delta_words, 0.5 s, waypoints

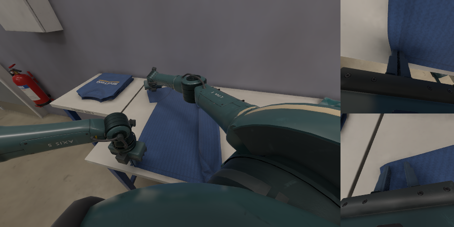R -129 434 730, -18 73 66, 97 1 24, 30. L -141 442 199, 0 100 0, 97 0 -24, 3. Base. Head -36 43. Camera 1276, 0 68 73, 100 0 0

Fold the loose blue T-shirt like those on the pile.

R down 3 near 6 tipaway 0 open 17 L down 4 tipaway 0 close 3 B500500500
